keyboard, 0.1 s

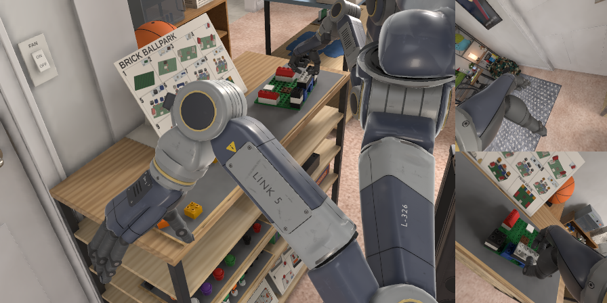R 196 669 1272, 1 100 0, -90 1 43, 9, tips 17 30 107, 18 64 108, 6 43 74, -10 40 66, -22 39 60. L -154 459 395, 0 100 0, 95 0 31, 96, tips 15 12 123, 21 -106 124, 4 -106 125, -13 -107 122, -28 -104 102. Base. Camera 755, -5 60 80, 100 9 0

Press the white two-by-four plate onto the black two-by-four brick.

R> x1 thumb 0 -1 -1 index 0 -4 -1
